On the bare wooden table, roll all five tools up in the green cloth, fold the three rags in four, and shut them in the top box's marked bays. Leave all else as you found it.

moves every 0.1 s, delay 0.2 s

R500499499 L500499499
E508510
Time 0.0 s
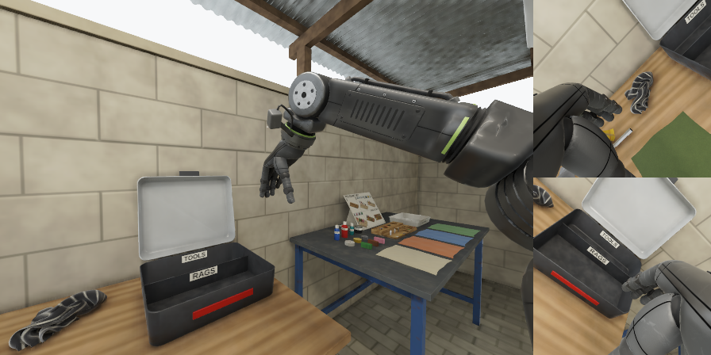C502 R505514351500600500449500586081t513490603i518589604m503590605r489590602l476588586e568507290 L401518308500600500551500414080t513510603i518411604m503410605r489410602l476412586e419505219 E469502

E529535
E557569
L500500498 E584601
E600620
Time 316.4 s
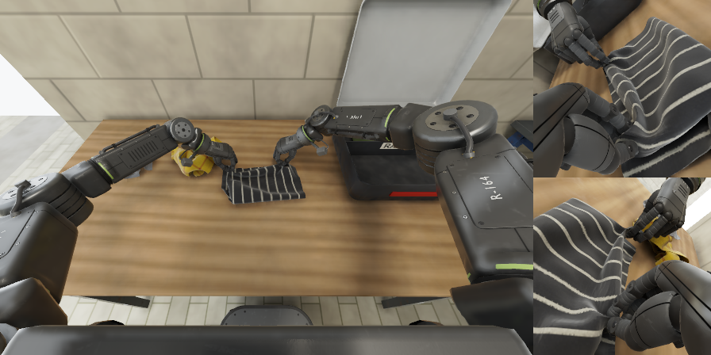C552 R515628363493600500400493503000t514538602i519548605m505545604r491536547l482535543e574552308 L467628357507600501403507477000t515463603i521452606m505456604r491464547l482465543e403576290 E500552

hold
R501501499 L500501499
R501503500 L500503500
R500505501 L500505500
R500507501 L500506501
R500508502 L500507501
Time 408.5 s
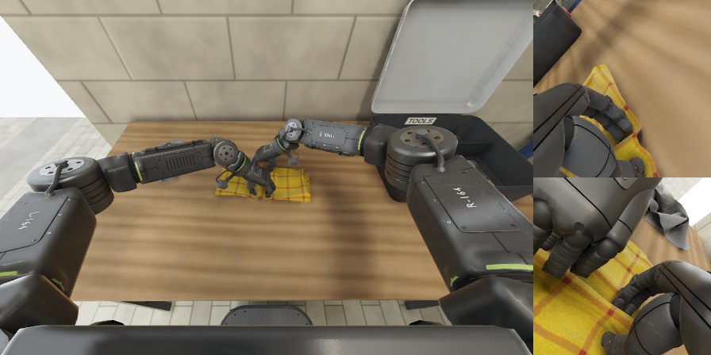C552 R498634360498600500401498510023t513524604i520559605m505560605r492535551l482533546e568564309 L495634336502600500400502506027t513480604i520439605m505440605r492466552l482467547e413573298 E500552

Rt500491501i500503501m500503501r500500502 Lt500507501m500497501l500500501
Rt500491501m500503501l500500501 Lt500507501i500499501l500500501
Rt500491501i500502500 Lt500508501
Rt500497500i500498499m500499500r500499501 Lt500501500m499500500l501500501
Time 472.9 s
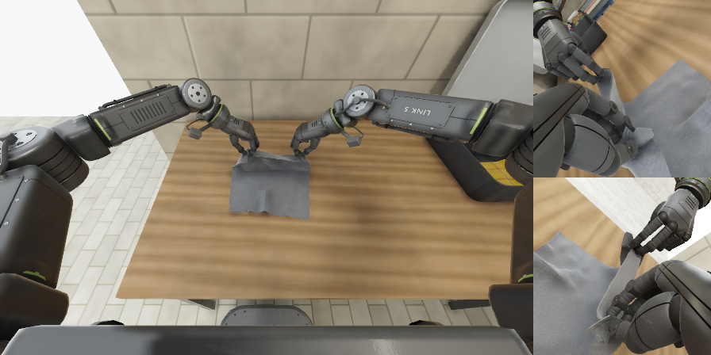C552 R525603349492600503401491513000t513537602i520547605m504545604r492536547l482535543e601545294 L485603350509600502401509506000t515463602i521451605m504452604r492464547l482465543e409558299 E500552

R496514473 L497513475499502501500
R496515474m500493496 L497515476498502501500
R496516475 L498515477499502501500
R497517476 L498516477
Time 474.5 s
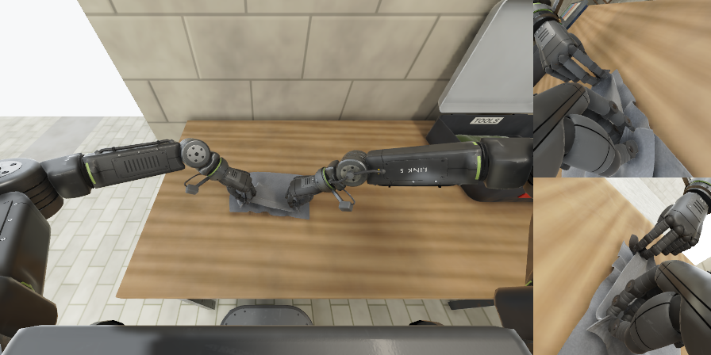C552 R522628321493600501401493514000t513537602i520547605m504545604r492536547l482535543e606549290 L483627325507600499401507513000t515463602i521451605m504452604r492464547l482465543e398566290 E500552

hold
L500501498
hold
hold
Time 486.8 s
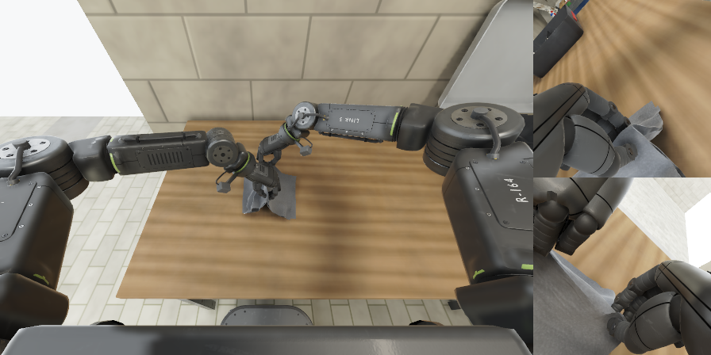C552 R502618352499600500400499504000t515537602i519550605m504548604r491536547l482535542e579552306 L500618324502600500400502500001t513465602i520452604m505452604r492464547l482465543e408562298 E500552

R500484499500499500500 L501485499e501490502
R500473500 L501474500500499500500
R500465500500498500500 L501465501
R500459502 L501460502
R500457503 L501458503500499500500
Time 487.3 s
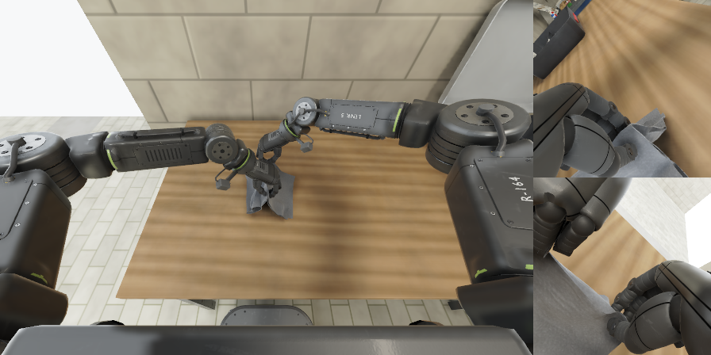C552 R502614352499600500400499503000t515537602i519550605m504548604r491536547l482535542e579550306 L500614324502600500400502500001t513465602i520452604m505452604r492464547l482465543e408559298 E500552

R500457504500499501500 L502457504500498500500
R501458505500498501500 L502458506
R501458507e496491500 L503458508500498500500e505479503
R501459509500498500500e491486501 L503459510
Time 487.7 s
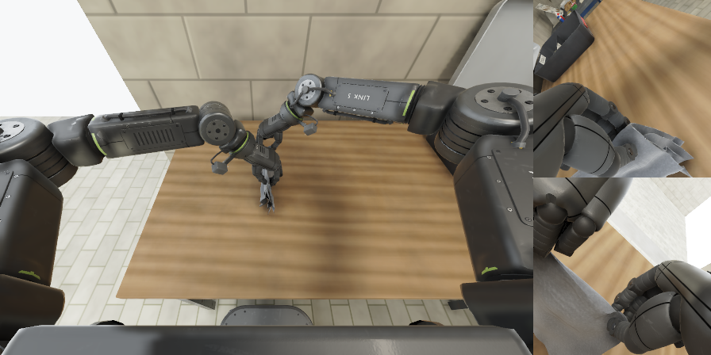C552 R502601354498600500400498502000t515537602i519550605m504548604r491536547l482535542e579544306 L500601325502600500400502498001t513465602i520452604m505452604r492464547l482465543e408553299 E500552

R501460512e487485502 L503460512500498500500
R501460515500498500500 L504460515500498500500
R502460517 L504460518500497500500
R502462518500498500500 L505462519500497500500
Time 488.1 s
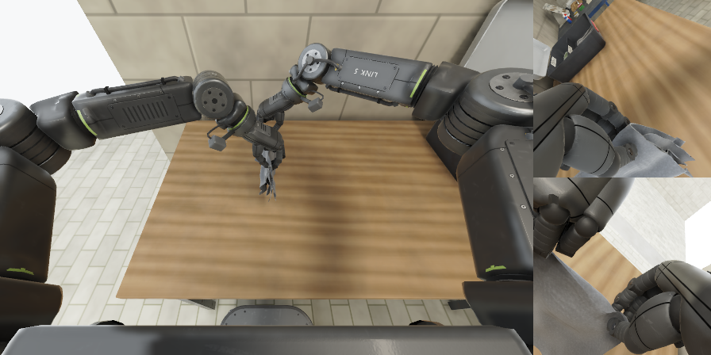C552 R502588357498600500400498500000t515537602i519550605m504548604r491536547l482535542e577539306 L501588328501600500400501496001t513465602i520452604m505452604r492464547l482465543e410547300 E500552

R502467516 L504468517
R501475513 L504475513
R501485507 L502484507
R501492503
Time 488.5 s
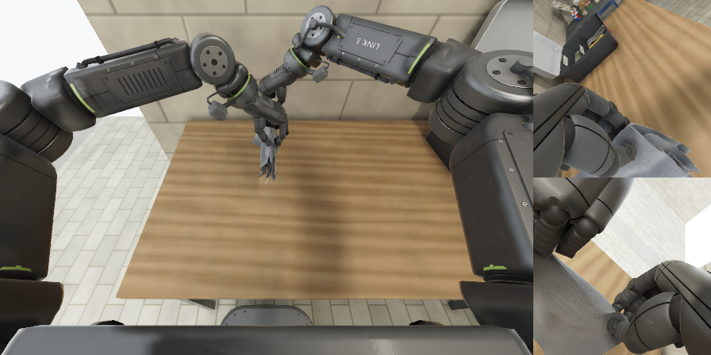C552 R503576363498600500400498498000t515537602i519550605m504548604r491536547l482535542e571535307 L503576334501600500400501493001t513465602i520452604m505452604r492464547l482465543e414542301 E500552

hold
R500498499501500500500
hold
hold
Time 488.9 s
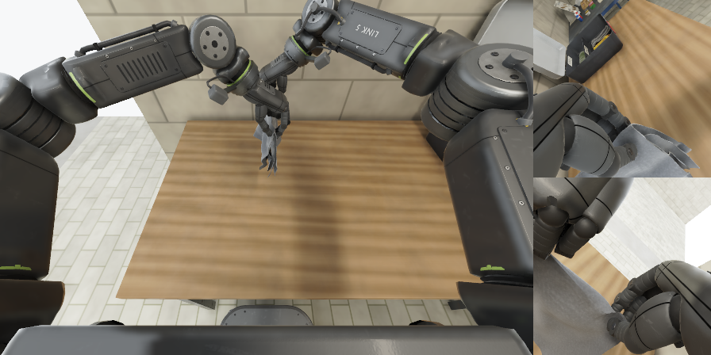C552 R503572365498600500400498497000t515537602i519550605m504548604r491536547l482535542e569534307 L503572336502600500400502493001t513465602i520452604m505452604r492464547l482465543e415540302 E500552

L500500499500499500500
hold
hold
hold
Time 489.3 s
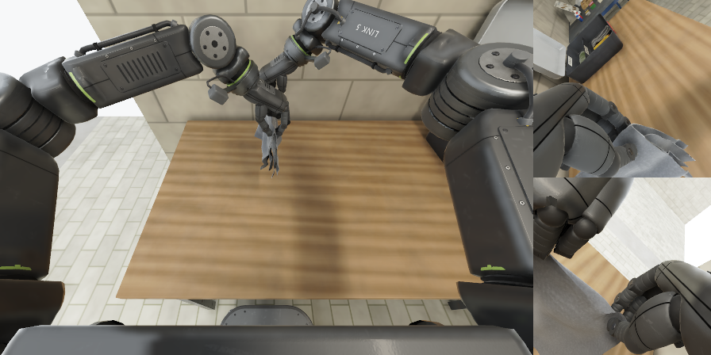C552 R503572365498600500400498497000t515537602i519550605m504548604r491536547l482535542e569534307 L503572336502600500400502493001t513465602i520452604m505452604r492464547l482465543e415540302 E500552

hold
hold
hold
hold
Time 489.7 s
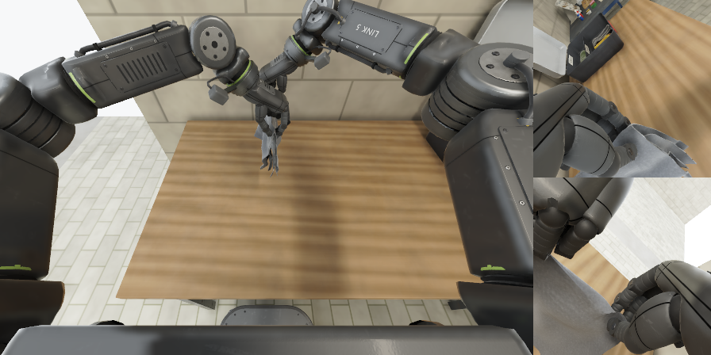C552 R503572365498600500400498497000t515537602i519550605m504548604r491536547l482535542e569534307 L503572336502600500400502492001t513465602i520452604m505452604r492464547l482465543e415540302 E500552

hold
hold
hold
hold
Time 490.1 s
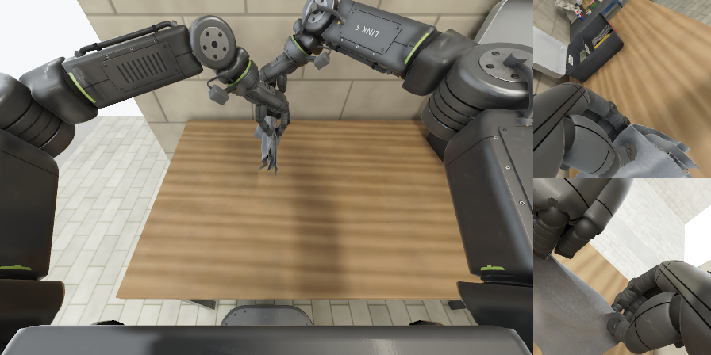C552 R503572365498600500400498497000t515537602i519550605m504548604r491536547l482535542e569534307 L503572336502600500400502492001t513465602i520452604m505452604r492464547l482465543e415540302 E500552

hold
hold
hold
hold
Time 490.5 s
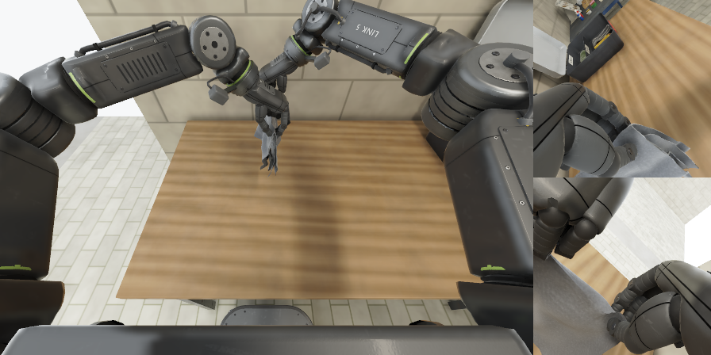C552 R503572365498600500400498497000t515537602i519550605m504548604r491536547l482535542e569534307 L503572336502600500400502492001t513465602i520452604m505452604r492464547l482465543e415540302 E500552

hold
hold
hold
hold
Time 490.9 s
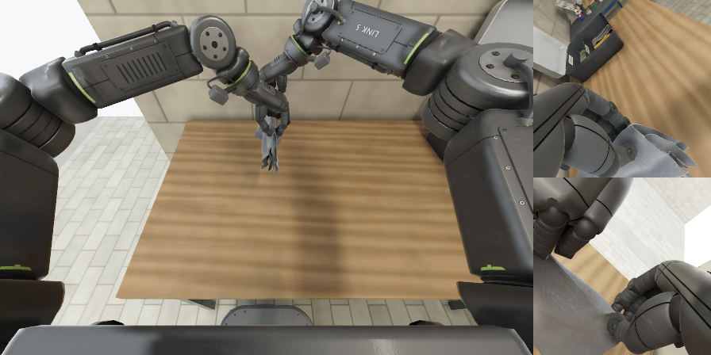C552 R503572365498600500400498497000t515537602i519550605m504548604r491536547l482535542e569534307 L503572336502600500400502492001t513465602i520452604m505452604r492464547l482465543e415540302 E500552

hold
hold
hold
hold
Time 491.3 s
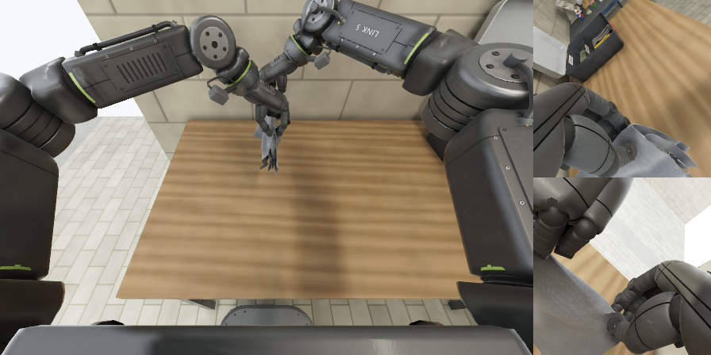C552 R503572365498600500400498497000t515537602i519550605m504548604r491536547l482535542e569534307 L503572336502600500400502492001t513465602i520452604m505452604r492464547l482465543e415540302 E500552

hold
B500497500
B500491500
B500484500
B500477500
B500471500
B500466500
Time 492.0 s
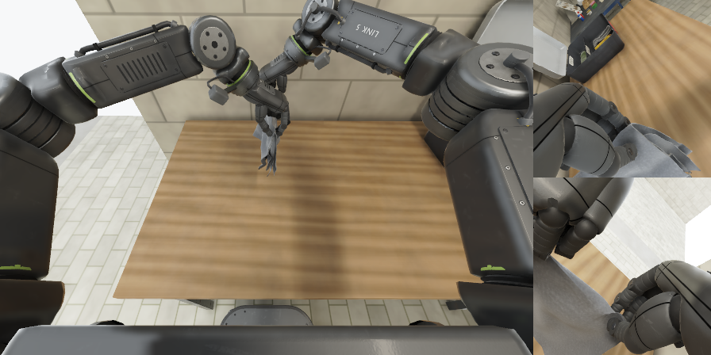C552 R503572365498600500400498497000t515537602i519550605m504548604r491536547l482535542e570534307 L503572336502600500400502492001t513465602i520452604m505452604r492464547l482465543e416540302 E500552

B500460500
B500455500
B501450500
B501445500
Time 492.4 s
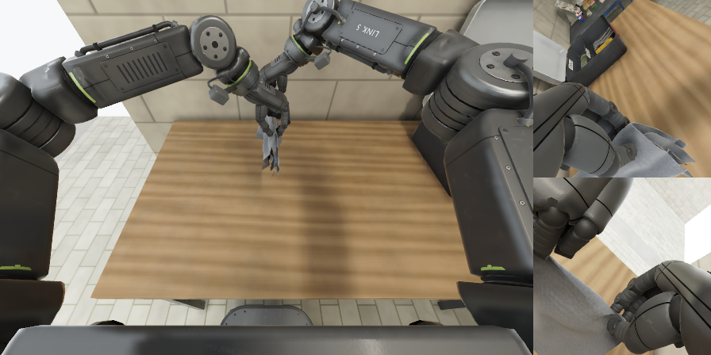C552 R503572365498600500400498497000t515537602i519550605m504548604r491536547l482535542e569534307 L503572336502600500400502492001t513465602i520452604m505452604r492464547l482465543e416540302 E500552

B500441500
L502499499 B500437500
B500434500
B501432501
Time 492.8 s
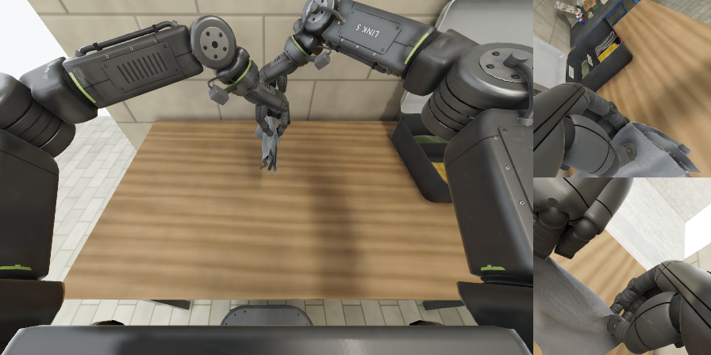C552 R503572365498600500400498497000t515537602i519550605m504548604r491536547l482535542e569534307 L503572336502600500400502492001t513465602i520452604m505452604r492464547l482465543e416540302 E500552

B500430500
R501500499 B500428500
B500427500
B501427500
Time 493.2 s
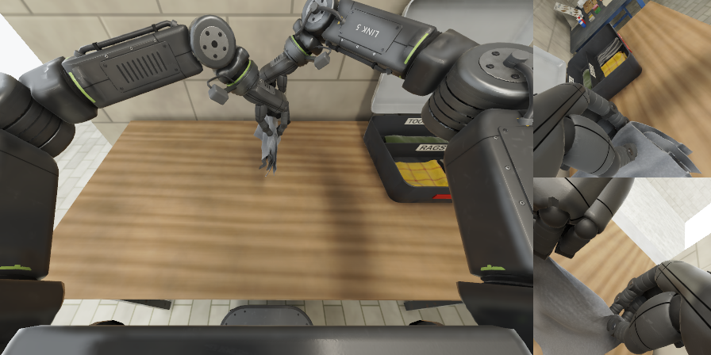C552 R503572365498600500400498497000t515537602i519550605m504548604r491536547l482535542e569534307 L503572337502600500400502492001t513465602i520452604m505452604r492464547l482465543e415540302 E500552

B501427500
B500428500
B500429500
B500431500
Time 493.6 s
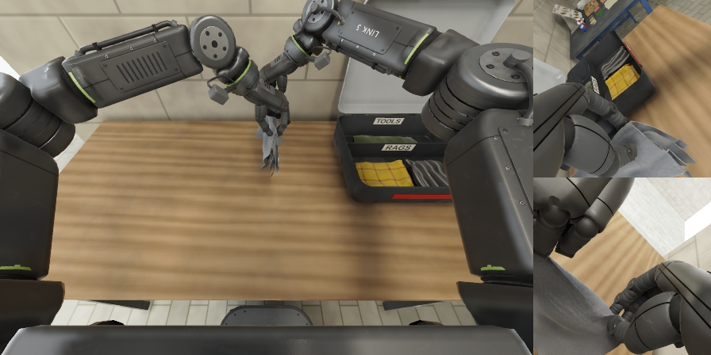C552 R503572365498600500400498497000t515537602i519550605m504548604r491536547l482535542e569534307 L503572337502600500400502492001t513465602i520452604m505452604r492464547l482465543e415540302 E500552

B501433500
B500436500
B500440500
B500444501
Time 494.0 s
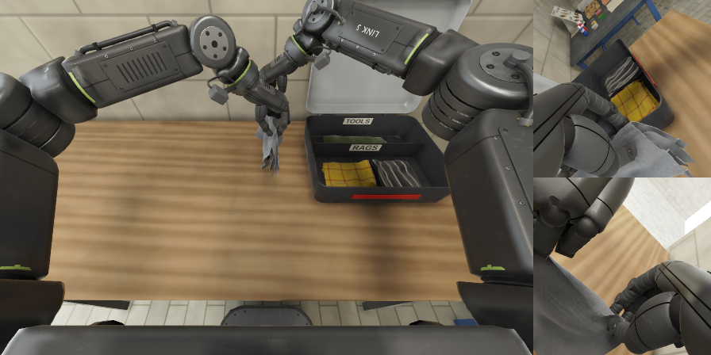C552 R503572365498600500400498497000t515537602i519550605m504548604r491536547l482535542e568534307 L503572336502600500400501492001t513465602i520452604m505452604r492464547l482465543e415540302 E500552

B501448501
B500453500
B500458500
B500464500
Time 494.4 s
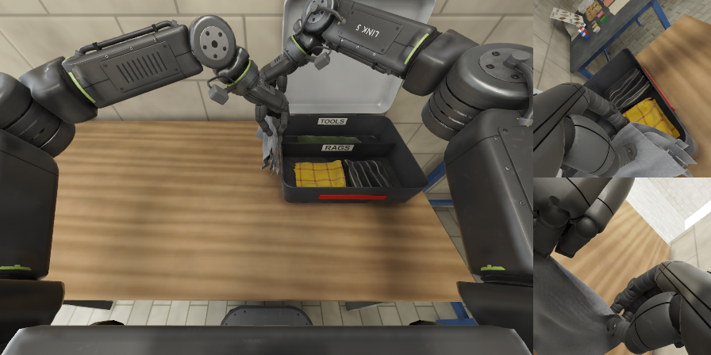C552 R503572365498600500400498497000t515537602i519550605m504548604r491536547l482535542e568534307 L503572336501600500400501492001t513465602i520452604m505452604r492464547l482465543e415540302 E500552

B501470500
B500476500
B500481500
B500488500
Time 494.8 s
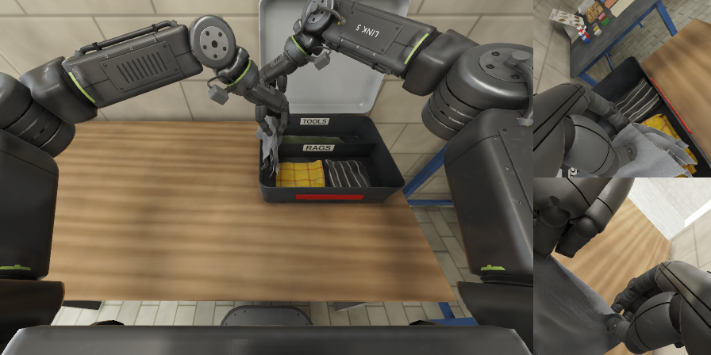C552 R503572365498600500400498497000t515537602i519550605m504548604r491536547l482535542e568534307 L503572336501600500400501492001t513465602i520452604m505452604r492464547l482465543e414540302 E500552

B500495500
hold
hold
hold
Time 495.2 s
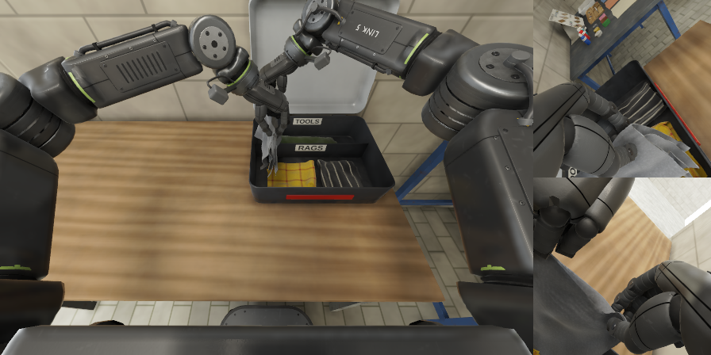C552 R503572365498600500400498497000t515537602i519550605m504548604r491536547l482535542e568534307 L503572336501600500400501492001t513465602i520452604m505452604r492464547l482465543e414540302 E500552

hold
hold
hold
hold
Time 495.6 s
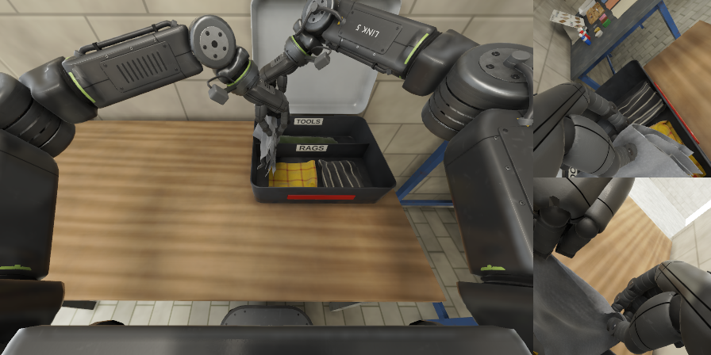C552 R503572365498600500400498497000t515537602i519550605m504548604r491536547l482535542e569534307 L503572336502600500400502492001t513465602i520452604m505452604r492464547l482465543e415540302 E500552

hold
hold
hold
hold
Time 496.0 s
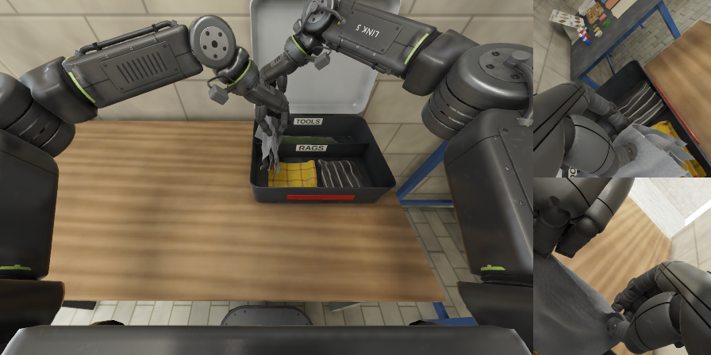C552 R503572365498600500400498497000t515537602i519550605m504548604r491536547l482535542e569534307 L503572336502600500400502492001t513465602i520452604m505452604r492464547l482465543e415540302 E500552

hold
hold
hold
hold
